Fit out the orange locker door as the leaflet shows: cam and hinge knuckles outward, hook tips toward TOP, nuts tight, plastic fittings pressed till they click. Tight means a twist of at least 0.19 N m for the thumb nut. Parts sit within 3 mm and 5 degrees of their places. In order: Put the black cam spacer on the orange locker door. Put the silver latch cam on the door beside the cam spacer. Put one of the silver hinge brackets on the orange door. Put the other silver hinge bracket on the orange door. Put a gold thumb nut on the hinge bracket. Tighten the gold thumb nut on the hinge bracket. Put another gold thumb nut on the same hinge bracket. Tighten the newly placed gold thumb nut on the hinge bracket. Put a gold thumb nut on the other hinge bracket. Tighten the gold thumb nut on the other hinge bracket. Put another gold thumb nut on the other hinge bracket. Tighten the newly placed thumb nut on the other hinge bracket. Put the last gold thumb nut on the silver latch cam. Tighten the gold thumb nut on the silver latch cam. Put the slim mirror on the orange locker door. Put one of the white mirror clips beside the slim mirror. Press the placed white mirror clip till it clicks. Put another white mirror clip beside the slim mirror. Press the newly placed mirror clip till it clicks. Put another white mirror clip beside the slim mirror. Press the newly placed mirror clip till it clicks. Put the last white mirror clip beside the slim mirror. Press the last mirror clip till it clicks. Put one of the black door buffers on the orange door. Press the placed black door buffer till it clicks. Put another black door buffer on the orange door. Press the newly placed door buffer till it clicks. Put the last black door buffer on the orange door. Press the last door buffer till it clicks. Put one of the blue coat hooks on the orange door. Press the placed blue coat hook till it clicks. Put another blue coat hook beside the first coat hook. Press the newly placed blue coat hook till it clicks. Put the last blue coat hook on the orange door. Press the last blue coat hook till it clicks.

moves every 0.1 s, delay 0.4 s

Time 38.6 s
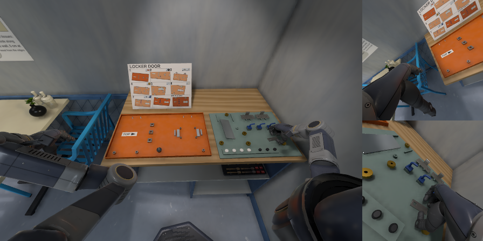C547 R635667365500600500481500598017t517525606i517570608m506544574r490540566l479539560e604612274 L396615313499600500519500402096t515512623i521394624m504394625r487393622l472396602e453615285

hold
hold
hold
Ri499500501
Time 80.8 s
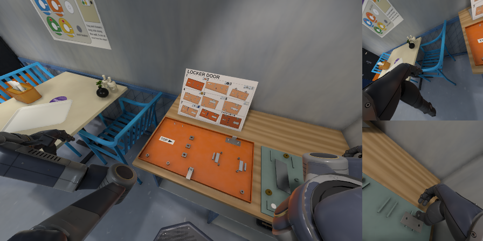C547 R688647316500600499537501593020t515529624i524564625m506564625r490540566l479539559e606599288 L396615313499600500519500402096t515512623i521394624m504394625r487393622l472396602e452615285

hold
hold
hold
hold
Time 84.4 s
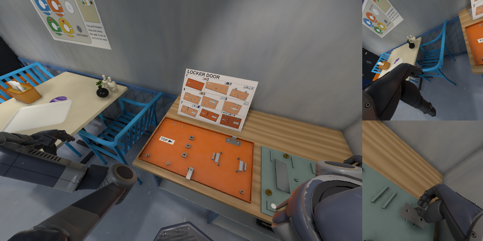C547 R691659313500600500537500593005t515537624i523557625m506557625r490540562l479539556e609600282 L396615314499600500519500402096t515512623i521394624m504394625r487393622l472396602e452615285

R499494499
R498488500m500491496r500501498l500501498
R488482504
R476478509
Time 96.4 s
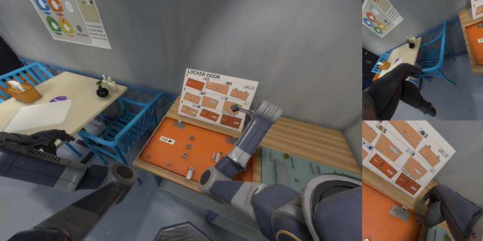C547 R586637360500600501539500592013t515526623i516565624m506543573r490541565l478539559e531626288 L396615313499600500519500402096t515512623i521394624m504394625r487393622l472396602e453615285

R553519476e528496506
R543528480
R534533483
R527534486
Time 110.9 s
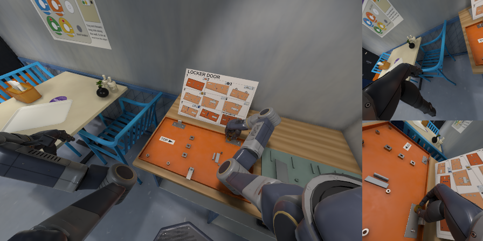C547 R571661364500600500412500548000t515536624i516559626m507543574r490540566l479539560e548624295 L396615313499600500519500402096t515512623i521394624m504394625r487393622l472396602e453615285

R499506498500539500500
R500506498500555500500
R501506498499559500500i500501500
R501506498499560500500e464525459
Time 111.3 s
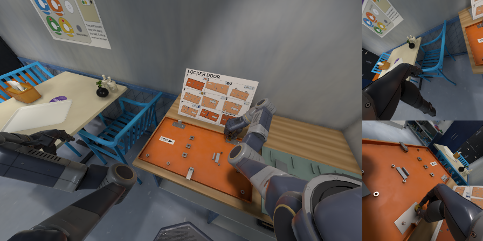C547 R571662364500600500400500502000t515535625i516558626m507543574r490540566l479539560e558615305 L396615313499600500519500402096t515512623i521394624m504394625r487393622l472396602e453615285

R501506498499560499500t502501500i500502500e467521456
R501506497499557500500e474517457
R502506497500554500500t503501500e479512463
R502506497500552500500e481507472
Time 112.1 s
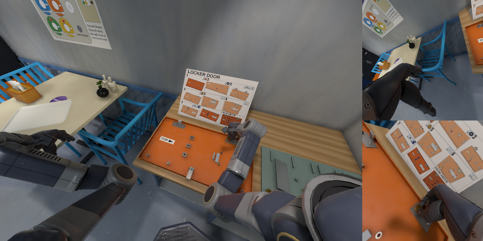C547 R571662365500600500518500598000t514536624i516558625m507543574r490540566l479539560e533633275 L396615314499600500519500402096t515512623i521394624m504394625r487393622l472396602e453615286

R503495499500481500500t499499500i499500500
R502496498500460500500t498500500i499499500e524507500
R501498498501452500500i500499500e527505506
R501499499501450501500
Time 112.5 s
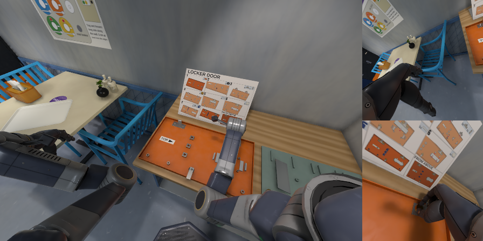C547 R571661364500600500558500581000t517536624i516559625m507543574r490540566l479539560e527631273 L396615313499600500519500402096t515512623i521394624m504394625r487393622l472396602e453615285

R500499500501448501500
R500499500501445500500
R500499500501443500500
R500498500501442500500e530475542
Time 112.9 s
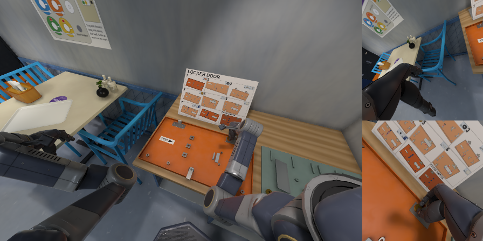C547 R571661364500600499494501600000t515536624i516558626m507543574r490540566l479539560e536633277 L396615313499600500519500402096t515512623i521394624m504394625r487393622l472396602e453615286

R501498499500442500500
R500498499500442500500
R501501498500454501500
R500507497500477501500
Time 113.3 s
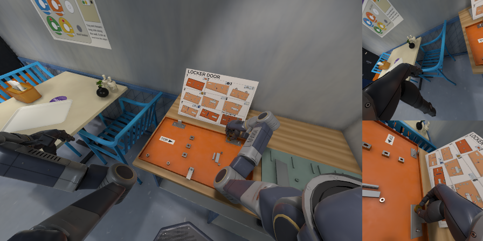C547 R571661364501600500428501569000t515536624i516558625m507543574r490540566l479539560e545628289 L396615313499600500519500402096t515512623i521394624m504394625r487393622l472396602e453615285

R499509497500505500500
R499506498500534499500
R499506499500553499500e467529470
R500506499500559500500e463529464
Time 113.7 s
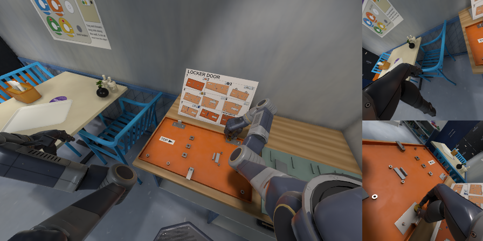C547 R571662364499600500400499500000t515536624i516558625m507543574r490540566l479539560e560616304 L396615313499600500519500402096t515512623i521394624m504394625r487393622l472396602e453615285

R501506498499559500500e466526459
R501506497499559500500t501501500e470523456
R501506497500558500500e474519456
R501506497500555500500i500502501
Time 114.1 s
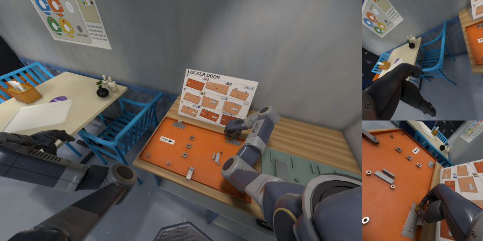C547 R571662365500600501415500553000t514535624i516557625m507543574r490540566l479539560e552623297 L396615313499600500519500402096t515512623i521394624m504394625r487393622l472396602e453615286

R501506497499553500500t502501500
R501506497499552500500
R501506497500550500500
R501505497500534500500
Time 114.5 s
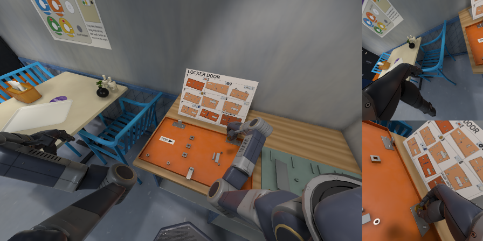C547 R571662365500600500495500600000t514535624i516558625m507543574r490540566l479539560e537633276 L396615314499600500519500402096t515512623i521394624m504394625r487393622l472396602e453615286

Ri499501500
R502505498499503500500
hold
R501505497499500500500
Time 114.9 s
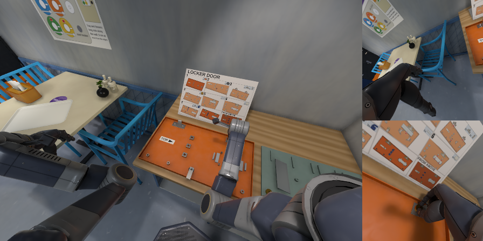C547 R571662364500600501558499582000t515536624i516559626m507543574r490540566l479539560e531633272 L396615314499600500519500402096t515512623i521394624m504394625r487393622l472396602e453615286

R502501498499484500500e512504497
R502497499499463501500e530509496
R501495499500453501500e533506502
R501496498501450501500t499499500i500499500
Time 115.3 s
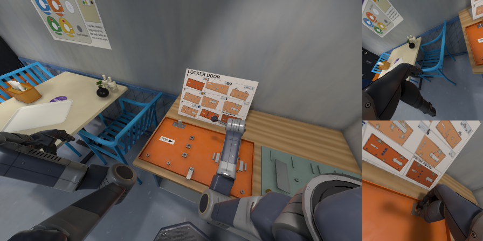C547 R571662365501600500559499581000t516536624i516558625m507543574r490540566l479539560e530633273 L396615314499600500519500402096t515512623i521394624m504394625r487393622l472396602e453615286

R500497499501448501500
R500498500501446501500
R500498500501443500500
R501498500501442500500
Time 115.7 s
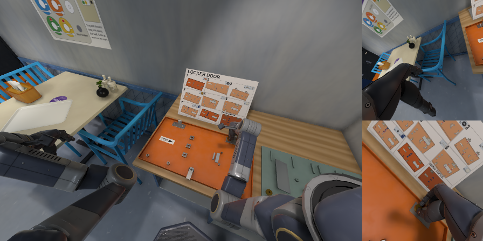C547 R571661364500600498498502600000t516536624i516559626m507543574r490540566l479539560e541635274 L396615313499600500519500402096t515512623i521394624m504394625r487393622l472396602e453615285

R501499499501442501500
R500499499501443501500
R500500498501450500500
R500506497500472500500
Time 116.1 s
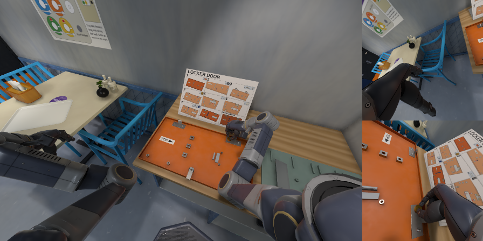C547 R571661364501600499423501564000t515535624i516558626m507543574r490540566l479539560e552628290 L396615313499600500519500402096t515512623i521394624m504394625r487393622l472396602e453615285

R499509497500499500500
R499507498500529500500e483518484
R500507499499550500500e471529471
R501507499499558499500e467531462
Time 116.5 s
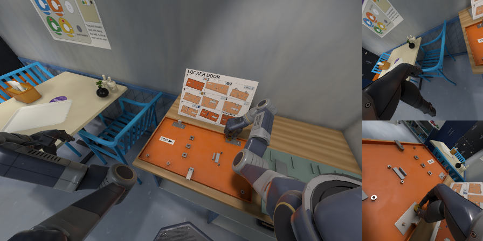C547 R571662364500600500400500500000t515535624i516558626m507543574r490540566l479539560e563617302 L396615313499600500519500402096t515512623i521394624m504394625r487393622l472396602e453615285

R502507498499559499500i500503500e468528457
R502507497499560500500t500501500i499504501
R502507497499559500500
R503506497499554499500t501503499i500502500
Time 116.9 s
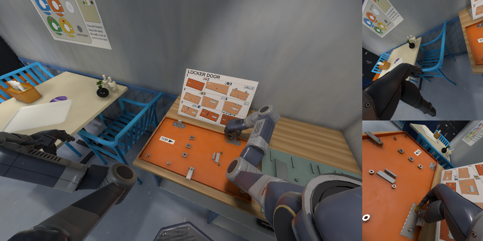C547 R571662365499600500413499549000t515535624i516556625m507543574r490540566l479539560e557624296 L396615314499600500519500402096t515512623i521394624m504394625r487393622l472396602e453615286

R503506497500551499500t501508498i501494498m500500498r500500498l500501498
R503506497500550500500t501509498i501492498m500500497r500500497l501500497
R503505497500550500500t502509497m500500497r500500497l501500497
R503503497499540499500t502510497i501490497m500500497r500500497l501500497
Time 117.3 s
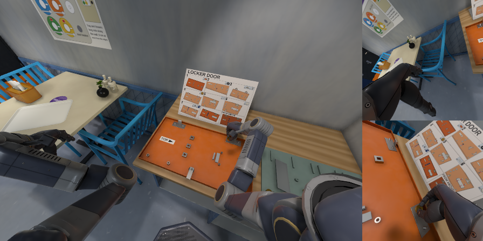C547 R571662365500600500481500598000t514535624i516558625m507543574r490540566l479539560e545634278 L396615314499600500519500402096t515512623i521394624m504394625r487393622l472396602e453615286

R503498497499521499500m500500497r500500497
R503495497500497500500t501508498i501492498m500500497r500500497l500500498
R503495498500471500500t501505498i501494498m500500497r500500497l500500498e518504496
R502496498500454500500t500502500i501497499m500500497r500501498l500501498e528504499
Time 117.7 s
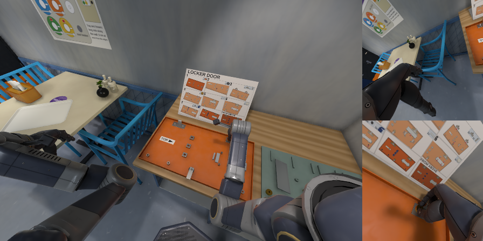C547 R571662365500600500555500583000t514537624i516558625m507543571r490540562l479539556e538635271 L396615314499600500519500402096t515512623i521394624m504394625r487393622l472396602e453615285

R501498498501449500500t499494501i499504501m500500503r500500504l500500504e523500507
R500499499501449501500t500495501i499504501l500499504
R500499500501447501500t500496501
R500499500501444500500m500500502r500500502l500500502
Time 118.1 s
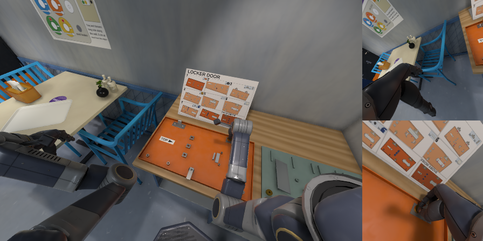C547 R571661364501600499523501597000t515541623i517554624m507544567r490540559l479540553e544636270 L396615313499600500519500402096t515512623i521394624m504394625r487393622l472396602e453615285

R500498499501442500500m500500502r500500502
R501498499500442501500m500500502
R501499499500442500500m499500502r500500502l500500501
R500500499501445500500m499500502
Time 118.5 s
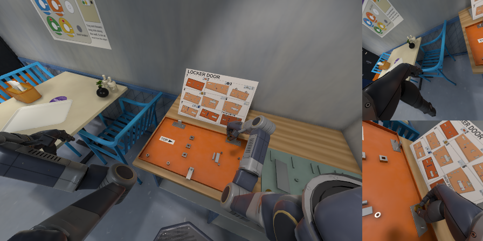C547 R571661364501600500445501583000t515535624i516558625m507543571r490540564l478539558e552632281 L396615313499600500519500402096t515512623i521394624m504394625r487393622l472396602e453615285

R500504498500465501500
R500508497500490500500m500500501
R499507497500520500500
R499506498500545500500
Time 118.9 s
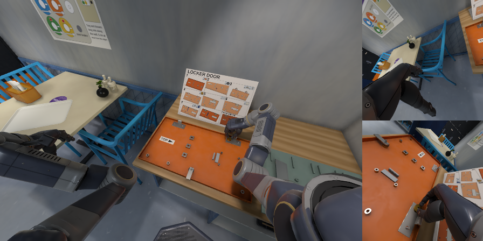C547 R571661364500600500402500521000t515535625i516558625m506543573r490540566l478539559e562623295 L396615313499600500519500402096t515512623i521394624m504394625r487393622l472396602e453615285

R500506498500557500500
R500506498499560500500e467529458
R500506498499560500500t501501500i500501501e469524458
R501506498499559500500
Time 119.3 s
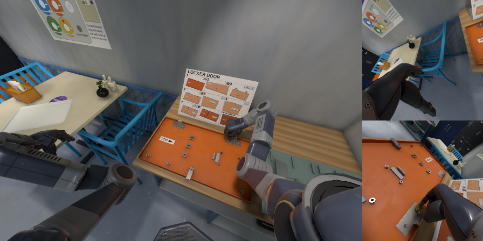C547 R571662364500600501403499522001t515535625i516558625m506543574r490540566l478539559e565620298 L396615313499600500519500402096t515512623i521394624m504394625r487393622l472396602e453615285

R501506497499555500500
R501506497499551500500t502502499
R501506497500550500500i500502500
R501506497500550500500i499502500
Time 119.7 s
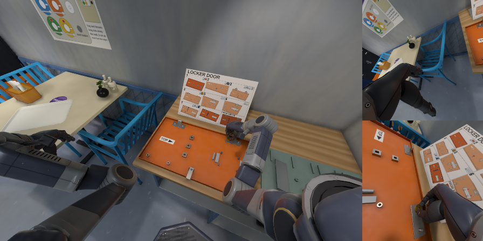C547 R571662365500600500466500594001t514534625i516557625m506543574r490540566l478539559e550634277 L396615314499600500519500402096t515512623i521394624m504394625r487393622l472396602e453615286

R501505497500545500500
R501505497500527499500
hold
R501505497499502500500t500500501
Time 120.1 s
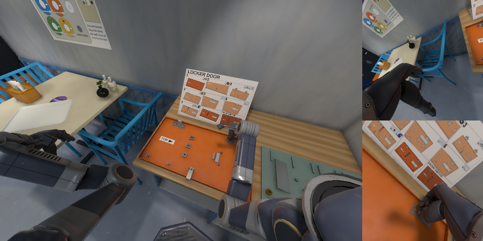C547 R572662365500600500539500592000t516536624i516558625m506543574r490540566l478539559e545637269 L396615314499600500519500402096t515512623i521394624m504394625r487393622l472396602e453615286

hold
R501504498499496501500
R501500499499476501500t499499500e515503495
R501496499499457500500t499498500i500501501e528503495
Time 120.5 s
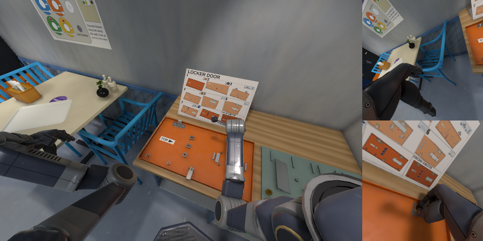C547 R572662364501600501560499580000t516537624i516558625m506543575r490540566l478539559e543636269 L396615314499600500519500402096t515512623i521394624m504394625r487393622l472396602e453615286

R501495499500450500500e526500502
R501496498501449501500e519496512
R500498499501447501500i500499499
R500498500501445501500
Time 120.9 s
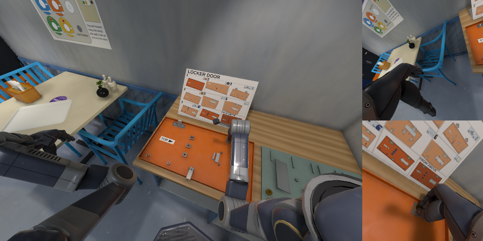C547 R571662364500600499538501593000t516537624i516559625m506543575r490540566l478539559e546637269 L396615314500600500519500402096t515512623i521394624m504394625r487393622l472396602e453615285

R500498500501443501500
R500499499501442501500
R500499499501442500500
R500499499501442500500
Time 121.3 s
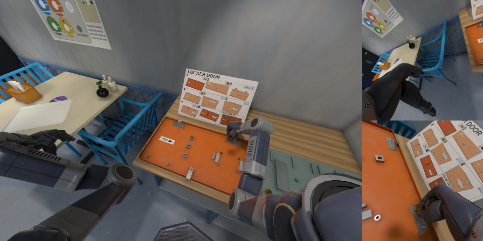C547 R571661364500600499450501587000t515535624i516558625m506543575r490540566l478539559e558634278 L396615313499600500519500402096t515512623i521394624m504394625r487393622l472396602e453615285

R500502498500458500500
R500507497500482500500
R500508497500511500500
R500507498500539500500
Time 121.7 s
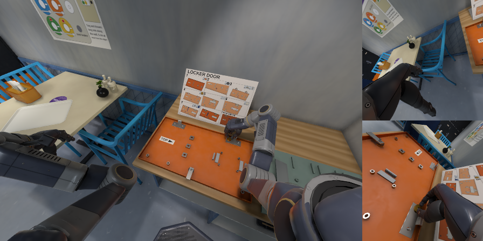C547 R571661364501600500404500527000t515535624i516558625m506543575r490540566l478539559e566626290 L396615313499600500519500402096t515512623i521394624m504394625r487393622l472396602e453615285

R501507499500555500500i500501501
R502506499499559500500
R502507498499560500500
R502507498499560499500i499502501
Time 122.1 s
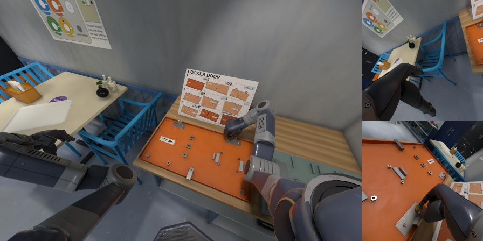C547 R571662364500600501403499526000t515535624i516557625m506543575r490540566l478539559e569624293 L396615313499600500519500402096t515512623i521394624m504394625r487393622l472396602e453615285

R502507497499557499500i499503501
R502507497499553500500
R502507497499551500500i499504501
R502507497499551500500e479502493
